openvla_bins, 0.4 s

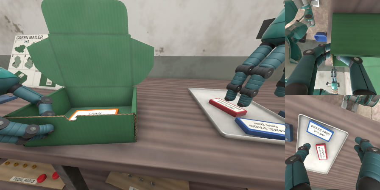R 248 -4 197, -1 91 42, -97 10 -23, 117, tips 0 -68 146, 12 66 147, -12 67 147. L -185 60 179, 64 70 32, 0 -42 91, 0, tips 0 7 145, 12 -7 146, -12 -6 146. Base. Head 0 25. Camera 183, 0 -91 -42

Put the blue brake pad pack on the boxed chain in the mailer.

166 135 122 128 201 161 236 128 130 128 128 128 128 128 128 128 128 128 128 128 128 128 0 128 128 128 128 128 128 128 128 128 128 128 128 128 128
